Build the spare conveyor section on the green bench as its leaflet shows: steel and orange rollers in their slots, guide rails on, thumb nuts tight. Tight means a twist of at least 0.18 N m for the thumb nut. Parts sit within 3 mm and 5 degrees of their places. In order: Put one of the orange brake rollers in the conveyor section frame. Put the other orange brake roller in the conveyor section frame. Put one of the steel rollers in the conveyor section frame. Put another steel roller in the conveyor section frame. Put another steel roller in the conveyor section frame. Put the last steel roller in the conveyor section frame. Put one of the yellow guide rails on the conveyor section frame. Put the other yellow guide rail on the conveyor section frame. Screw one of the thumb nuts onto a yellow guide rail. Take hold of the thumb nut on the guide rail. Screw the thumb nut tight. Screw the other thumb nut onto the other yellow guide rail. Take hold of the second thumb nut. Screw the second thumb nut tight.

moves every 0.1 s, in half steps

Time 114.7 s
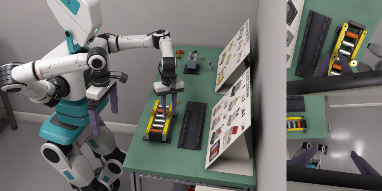C534 R457704509500600500459500409128e384652510 L520756585500600500403500474032e516696660

L500500500500452500500
L500500500500406500500
L500500500502392500500
L500500500502392500500
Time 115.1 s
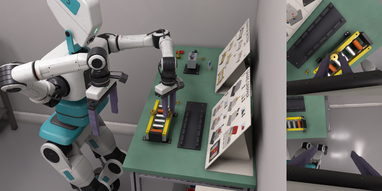C534 R457704509500600500459500409128e384652510 L520756585500600500432500426032e516695659

L500500498500392500500e498486502
L500500500498390500500
L500500500500390500500
L500500500500392500500
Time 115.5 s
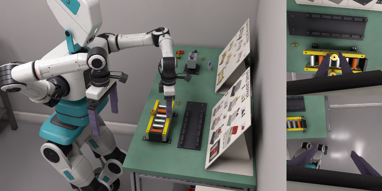C534 R457704509500600500459500409128e384652510 L520756585500600500509500400032e516693660

L500500500500392500500
L500500500500390500500
L500500500500390500500
L500500500500392500500e496484500
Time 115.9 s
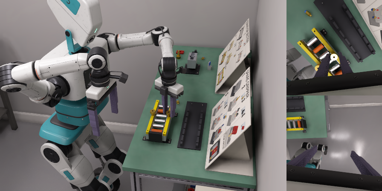C534 R457704509500600500459500409128e384652510 L520756585500600500573500432032e515691660

L500500500500392500500
L500498498500392500500
L500498500500390500500
L500500500500390500500
